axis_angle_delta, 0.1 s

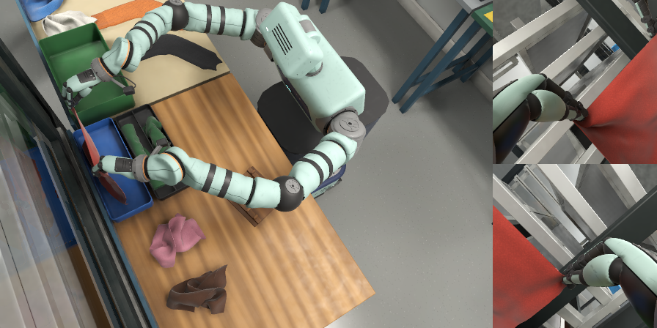R 810 -174 1042, 55 -1 -84, 84 0 55, 0, tips 15 38 105, 19 44 106, 5 36 104. L 812 46 1043, 52 -34 -78, -71 34 -62, 0, tips 12 -40 104, 18 -39 104, 3 -41 107. Base. Camera 741 506 1938, -27 -31 -91, -87 49 8

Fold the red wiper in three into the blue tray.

right position: -0.7 -0.1 -0.6; rotation: 0.27 0.96 0.08 0.2; thumb: 0.0 2.4 -1.1; index: -0.4 -1.9 -0.9; middle: -0.2 -0.5 -0.3
left position: -0.8 0.0 -0.6; rotation: 0.18 0.90 -0.39 0.2; thumb: 0.4 -2.2 -1.0; index: -0.3 1.4 -0.7; middle: 0.1 1.1 -0.6
